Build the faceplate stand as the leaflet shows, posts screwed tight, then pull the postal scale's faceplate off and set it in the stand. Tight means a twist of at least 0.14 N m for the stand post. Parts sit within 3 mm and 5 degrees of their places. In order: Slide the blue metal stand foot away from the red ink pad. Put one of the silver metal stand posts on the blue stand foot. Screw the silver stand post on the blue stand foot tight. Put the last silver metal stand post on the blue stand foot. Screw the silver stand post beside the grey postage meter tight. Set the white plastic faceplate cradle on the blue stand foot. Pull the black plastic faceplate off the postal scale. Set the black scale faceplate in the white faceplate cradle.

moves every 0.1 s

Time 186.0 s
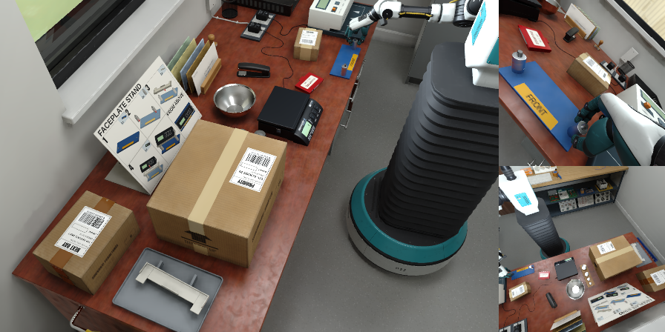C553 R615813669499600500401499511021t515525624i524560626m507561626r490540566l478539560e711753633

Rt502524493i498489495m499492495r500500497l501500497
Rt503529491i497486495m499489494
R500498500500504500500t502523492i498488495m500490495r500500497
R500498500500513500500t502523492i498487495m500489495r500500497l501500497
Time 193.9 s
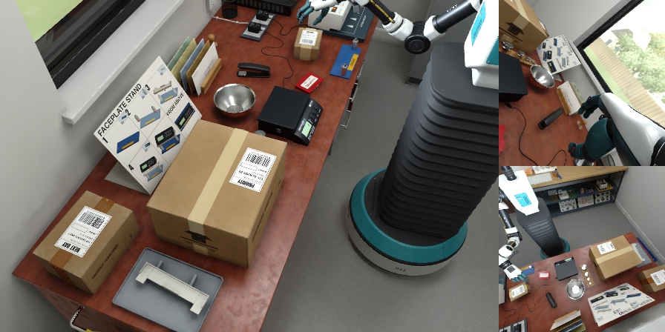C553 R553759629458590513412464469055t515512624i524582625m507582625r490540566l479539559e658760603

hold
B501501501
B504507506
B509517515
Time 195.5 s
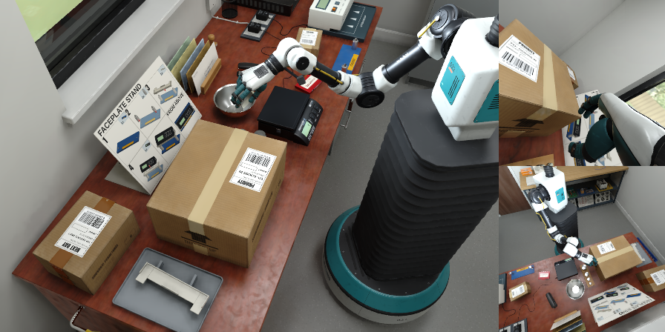C553 R491759514456590497430464439055t515512624i524582625m507582625r490540566l479539559e598760530

B510519518
B505509508
B504504505
B510507509
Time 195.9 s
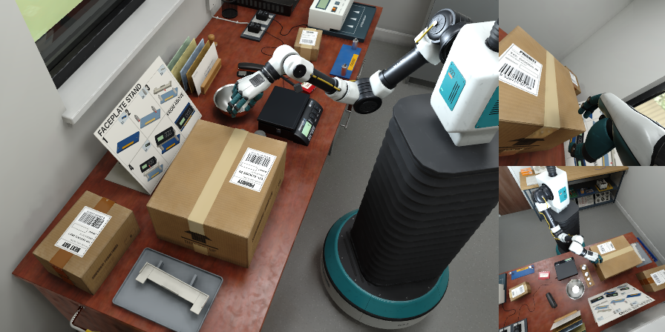C553 R488759503456590495433463436055t515512624i524582625m507582625r490540566l479539559e594760522

B518514517
B526520524
B533526531
B538531537
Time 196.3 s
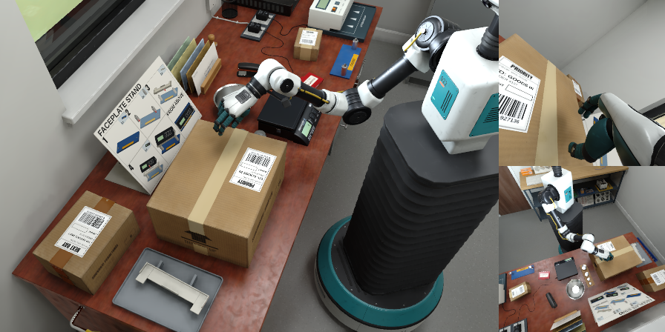C553 R476759479457590491438463431055t515512624i524582625m507582625r490540566l479539559e582760508

B542534541
B545537545
B546538546
B548539547
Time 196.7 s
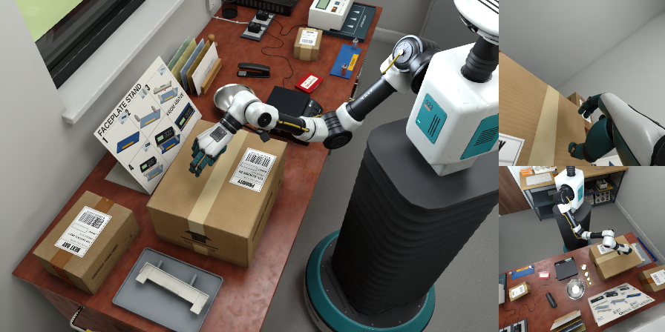C553 R462759444458590487446463425055t515512624i524582625m507582625r490540566l479539559e563760482

B547538546
B545537545
B542535542
B537530537
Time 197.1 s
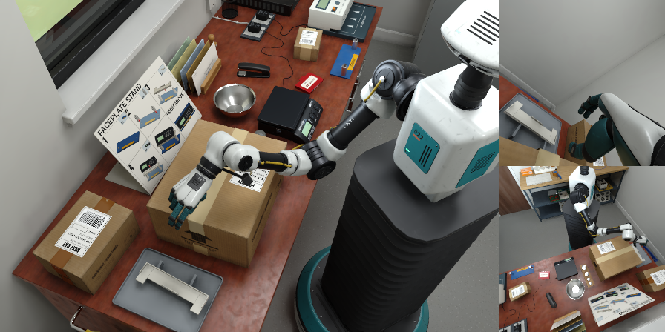C553 R450759397461590481457464417055t515512624i524582625m507582625r490540566l479539559e547760452

B533526532
B526520525
B519514518
B511508511
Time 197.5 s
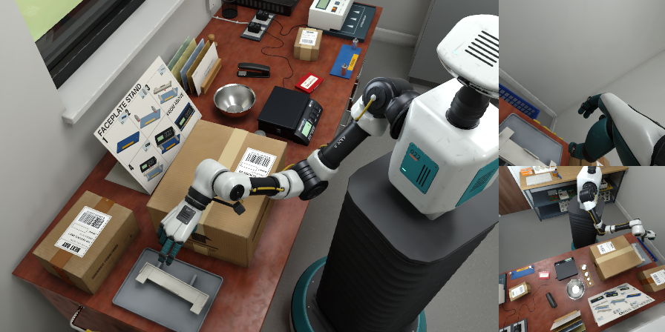C553 R447759374462590479462464415055t515512624i524582625m507582625r490540566l479539559e539760435

hold
hold
hold
hold
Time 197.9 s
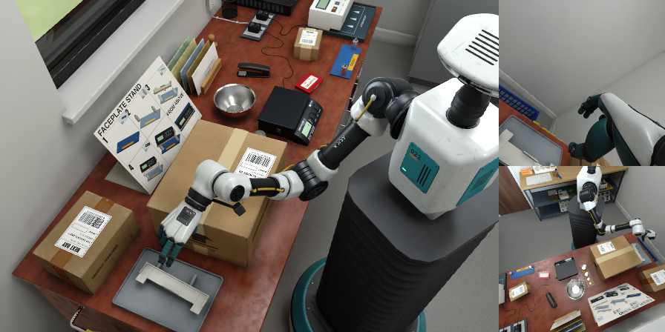C553 R448759374462590478463463415055t515512624i524582625m507582625r490540566l479539559e538760433

hold
hold
hold
hold
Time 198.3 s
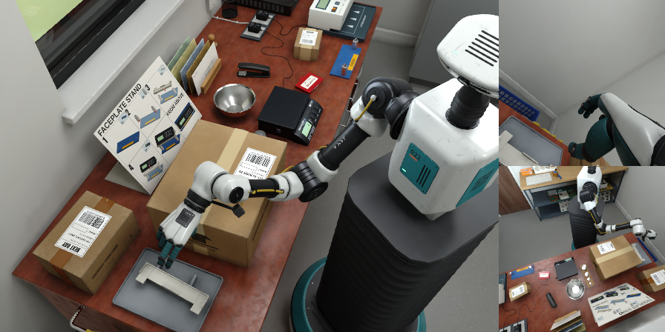C553 R447759373462590478463463415055t515512624i524582625m507582625r490540566l479539559e538760432

hold
hold
R499508499502500497500
R496521499505501493500
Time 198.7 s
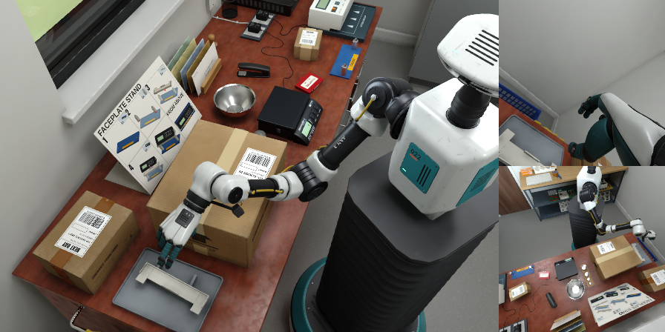C553 R447762374464591480462466414055t515512624i524582625m507582625r490540566l479539559e538760432

R491535498509501489500
R489544499511501486500
R487550499512502484500
R487552499513502483500
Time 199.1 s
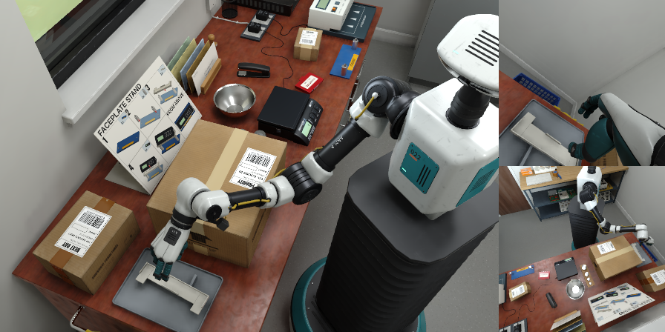C553 R443781374484599494455488412055t515512624i524582625m507582625r490540566l479539559e533755426

R489545498511502486500
R491538498510501488500
R493533499508501490500
R494526500507501492500
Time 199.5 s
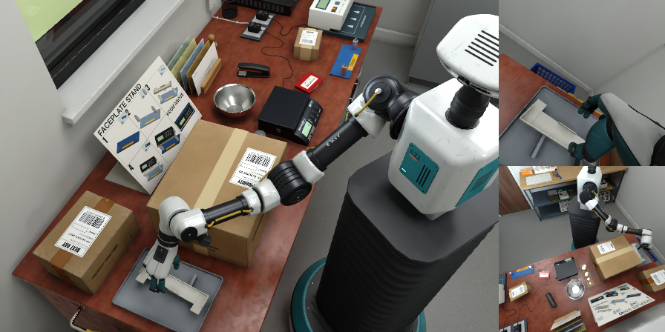C553 R439796374500600507454506412055t515512624i524582625m507582625r490540566l479539559e524743418

R497521500505501494500
R499510500503500497500
R501503500
hold
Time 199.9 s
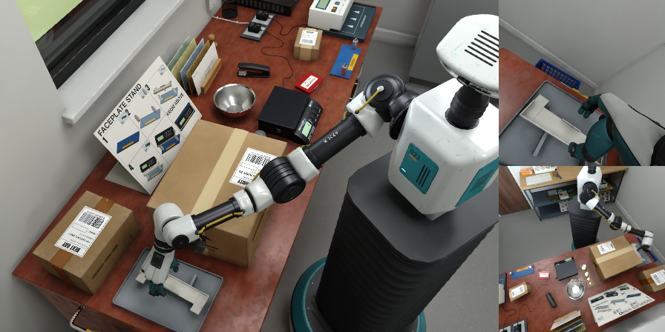C553 R438802374506599511454513412055t515512624i524582625m507582625r490540566l479539559e519735415

hold
hold
R502500501497500502500
R503502502494500503500
R504504504492500504500
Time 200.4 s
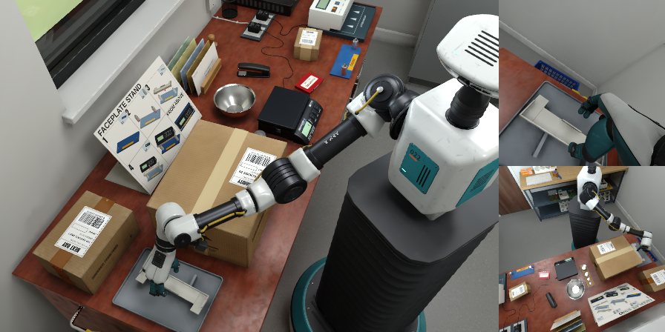C553 R438802374504600509454510412055t515512624i524582625m507582625r490540566l479539559e520739417

R504503504491500505500
R504505505490500505500
R504505504490500505500
R504505504490500505500
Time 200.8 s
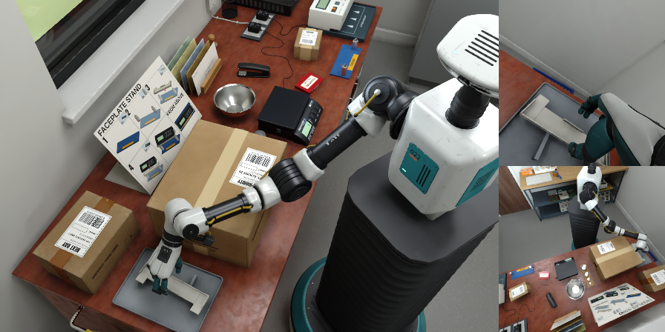C553 R439805375497600494454494412055t515512624i524582625m507582625r490540566l479539559e525747424

R504505504490500505500
R504506504490500505500
R504505504490500505500
R504506504490500505500
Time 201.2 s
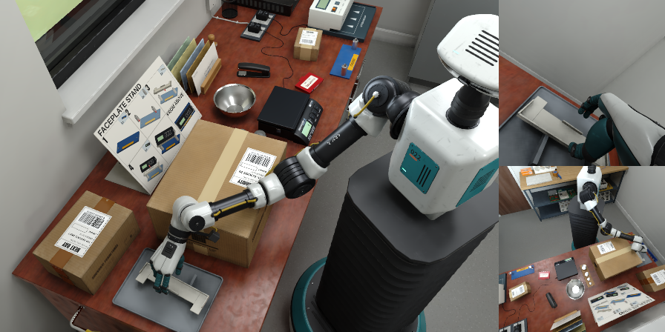C553 R439806376490598482455479413055t515512624i524582625m507582625r490540566l479539559e528752430

R509517509491500503500
R501499501500500500500 B500500500
hold
hold
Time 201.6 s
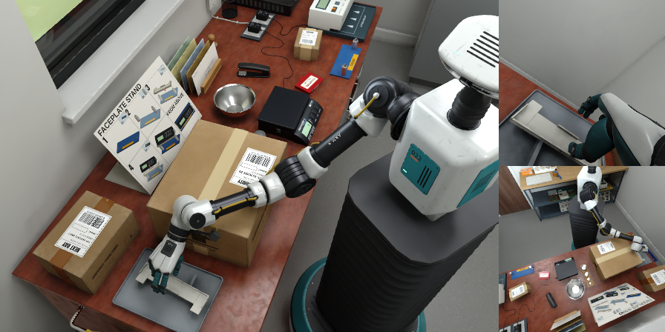C553 R438803374485596477456473414055t515512624i524582625m507582625r490540566l479539559e528753431

hold
R501500502
hold
R502499501503500498500
R503498501506500497500
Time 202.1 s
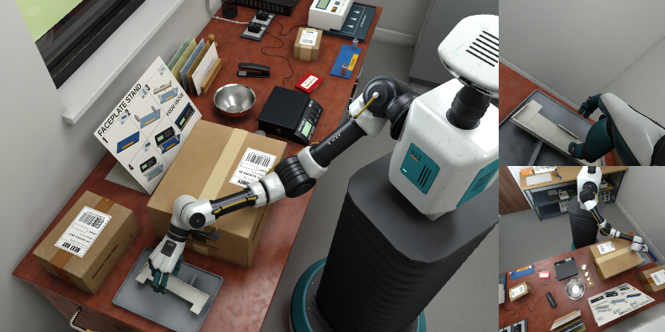C553 R438804375486597478456475414055t515512624i524582625m507582625r490540566l479539559e528753431

R504495498509500496500
R505494497510501496500
R506494497511501495500
R505495498511500495500
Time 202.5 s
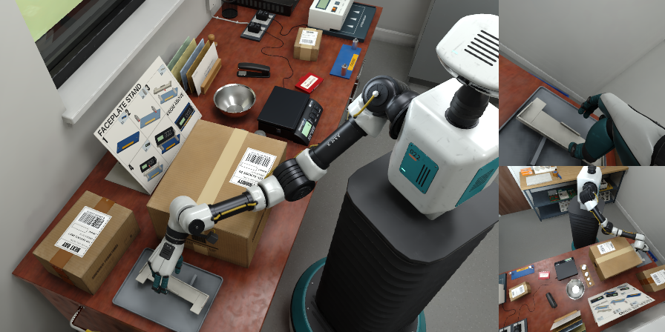C553 R439803375492599491454489412055t515512624i524582625m507582625r490540566l479539559e527751426

R504494498511500495500
R505495499511500495500
R505496499510500496500
R504496498508500497500
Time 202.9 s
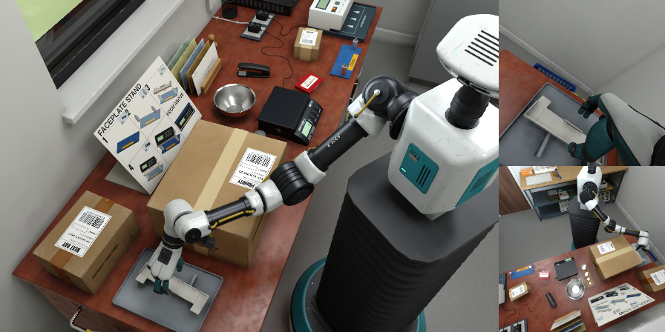C553 R441801375499600506454505411055t515512624i524582625m507582625r490540566l479539559e525746420

R503497499
R502497499502500500500
hold
hold
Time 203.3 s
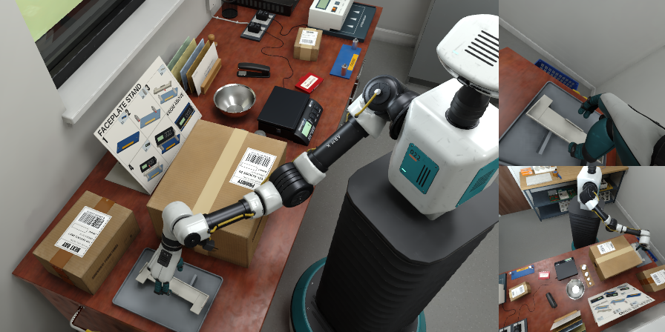C553 R441801375501600510454509412055t515512624i524582625m507582625r490540566l479539559e525745418

hold
R502505500
R502513500
R502517501
R502517501
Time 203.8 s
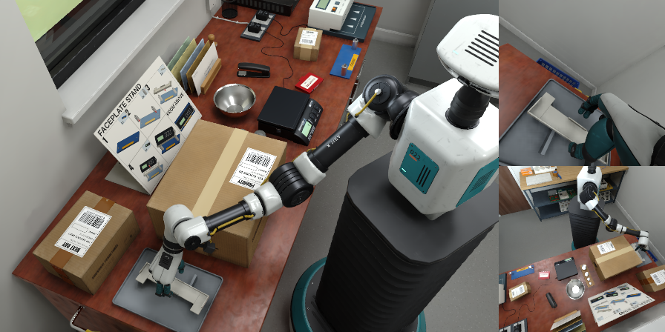C553 R442806375501600510454509412055t515512624i524582625m507582625r490540566l479539559e525744418

R501515501
R501514501
R501511501
R502510501
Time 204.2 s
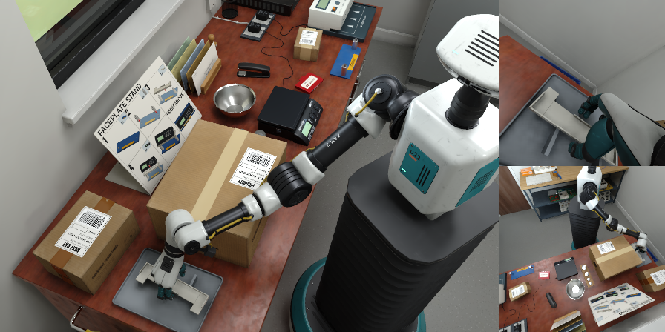C553 R441812375501600510454509412055t515512624i524582625m507582625r490540566l479539559e523743417

R502505501
hold
hold
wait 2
Rt500506500i500495500m500495500
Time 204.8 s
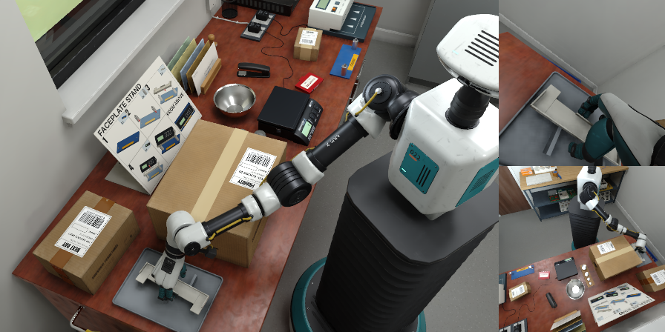C553 R442814376501600510454509412055t515512624i524582625m507582625r490540566l479539559e523742417

hold
Ri500495500m500495500
Rt500504500i500495500m500495500
Rt500504500m500495500
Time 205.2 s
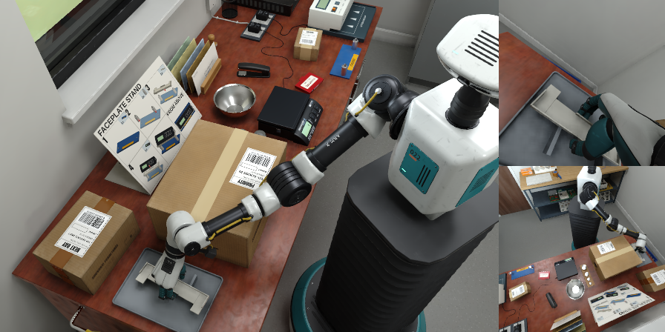C553 R442814376501600510454509412044t515517624i524576625m507576625r490540566l479539559e523742417

Ri500496500m500495500
Rt500504500i500496500m500495500
Rt500499500i500496500m499500500
Ri500496501
Rt501508499i500498500m500496499r500500499
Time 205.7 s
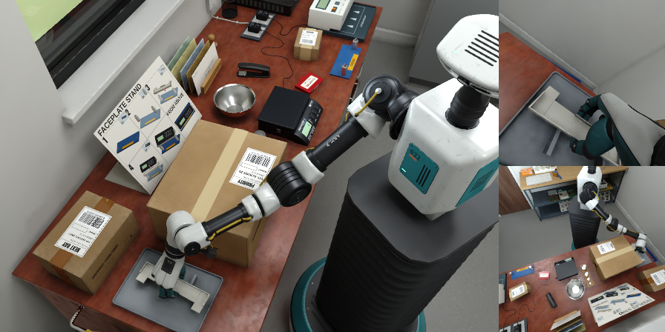C553 R442814376501600510454509412039t515518625i524571625m506573626r490540566l479539559e523742417

Rt501517497i499496499m500492498r500500497l500501498
Rt502523495i499493498m500489497l501500497
R502497500i499491498r500500497
R501489500i499490497m500488496r500500497l501501498
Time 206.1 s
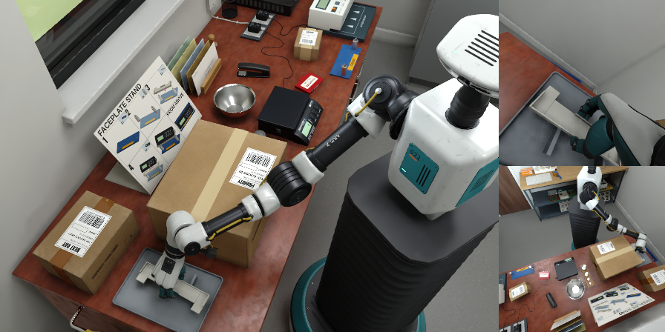C553 R442814376501600510454509412035t515521624i524572625m506572625r490540563l479539557e523742417

R501477500r500500497l501500498
R501463499r500500497l500500498
R502453499t501521495i499490498r500500497l500500498
R501446499500499501500
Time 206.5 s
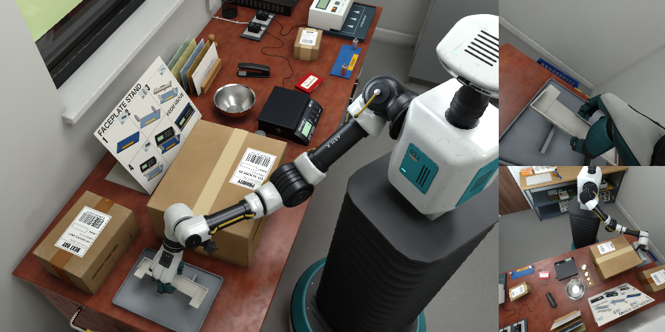C553 R442802375500600510454509412035t515521624i524571625m507571625r490540560l479539554e525746419

R500442499499498503500r500501497l500501498
R500442499499496504500
R501442499499495505500
R501442499499496506500r499501499l500501499
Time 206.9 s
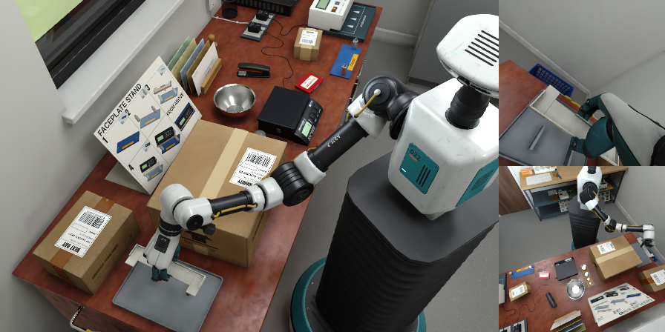C553 R441783375496600509457506410035t515521624i524571625m507571625r490541557l479540552e525746419

R502441499499496506500
R503444500499496506500
R503448501499497505500i499491498r500501499l500501499
R503460501500498504500
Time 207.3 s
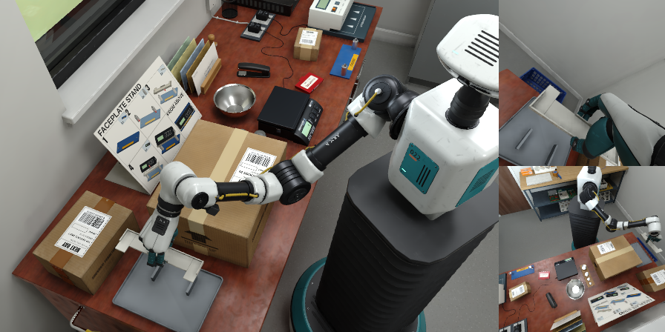C553 R441758375486599506462500408035t515521624i524571625m507571625r490542557l478541552e523743419

R503471500500498503500
R502484500
hold
R501498500
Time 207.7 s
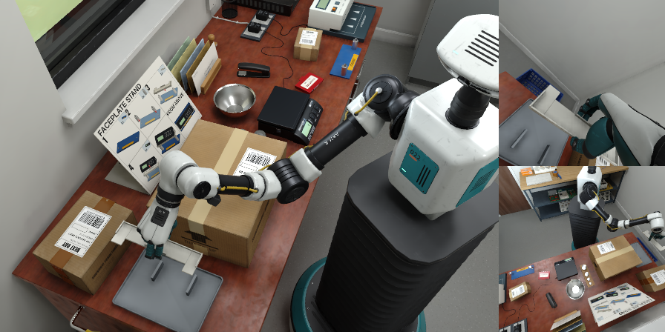C553 R441750375483598506463499407035t515521624i524571625m507571625r490542556l478542551e521741418

hold
hold
B499499497
B495496490
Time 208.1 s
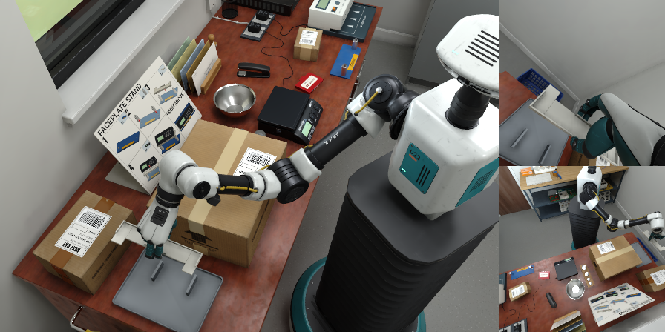C553 R441751376483598506463499407035t515521624i524571625m507571625r490542556l478542551e521741418

B489491479
B483486466
B478482455
R503497503 B473479446
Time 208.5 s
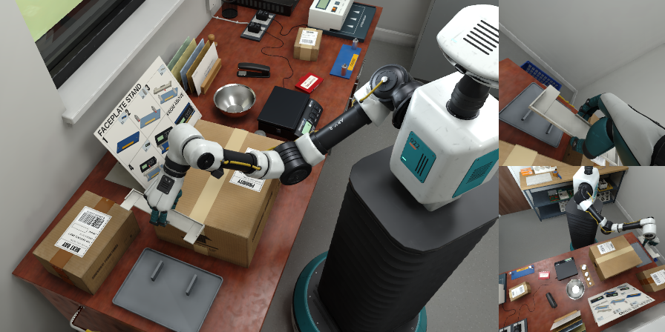C553 R442751404484598508453499412035t515521624i524571625m507571625r490542556l478542551e525741434

B468476437
B465473430
B462472424
B459470419
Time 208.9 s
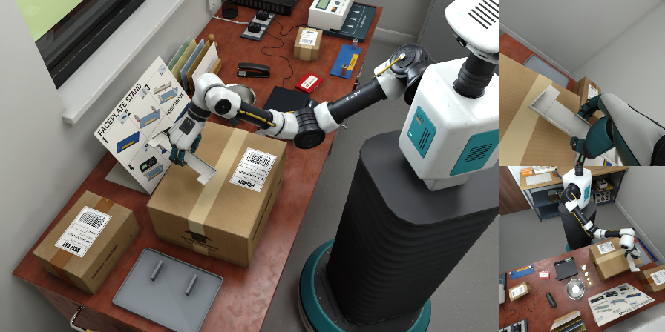C553 R452751455486598511436499423035t515521624i524571625m507571625r490542556l478542551e539741466

B459470419
B459469418
B459470419
B461471422
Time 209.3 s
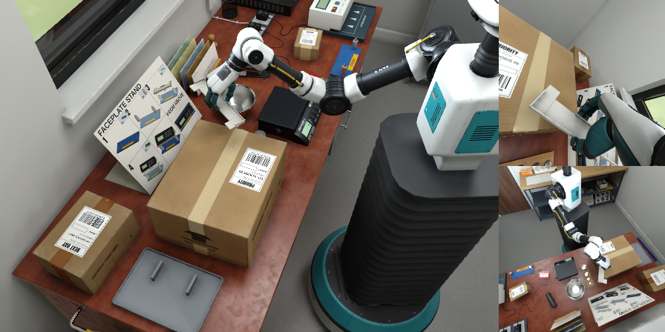C553 R476751510489598514420499440035t515521624i524571625m507571625r490542556l478542551e563741500

B464473428
B467475434
B471478443
B477481452
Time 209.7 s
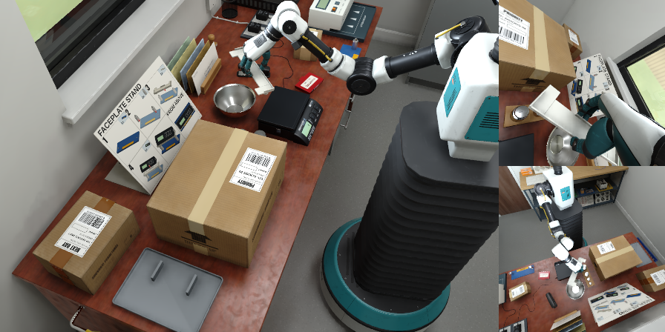C553 R503751547491598516410499455035t515521624i524571625m507571625r490542556l478542551e588741523

B482485463
B488490474
B494495488
hold
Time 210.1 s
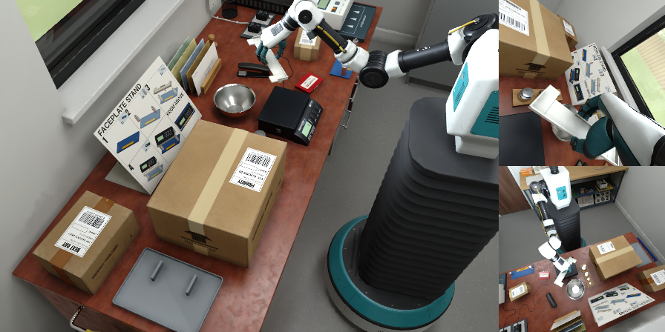C553 R514750559492598516408499461035t515521624i524571625m507571625r490542556l478542551e599741532

hold
hold
hold
hold
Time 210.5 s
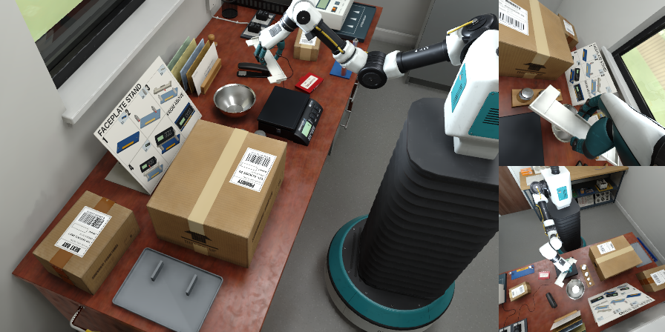C553 R513751559492598516408499461035t515521624i524571625m507571625r490542556l478542551e599741532

Rt503521495m499488496r500501500
hold
hold
hold
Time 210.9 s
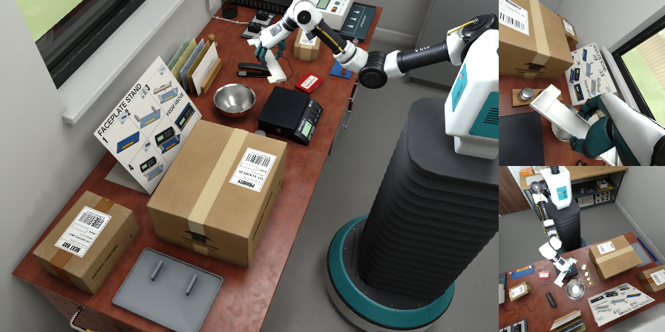C553 R513751559492598516408499461035t517521624i524571625m506571625r490543556l478542551e599741532

hold
R508500506500501501500
R517504514501501502500t500521495m499489497
R528508524501502503500
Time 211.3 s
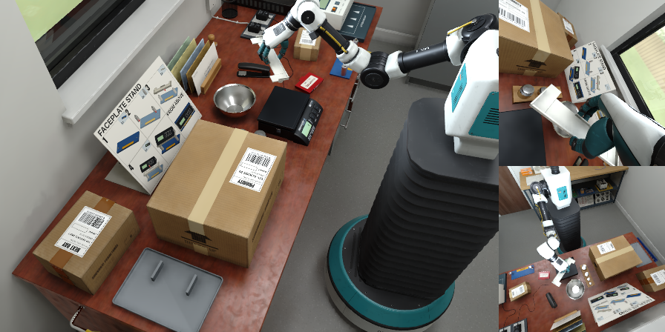C553 R517752563491598517408498462035t516521624i524571625m506571625r490543556l478542551e602743534

R534510530501503504500
R538512534501504504500
R539513535502504504500
R540513535501504503500
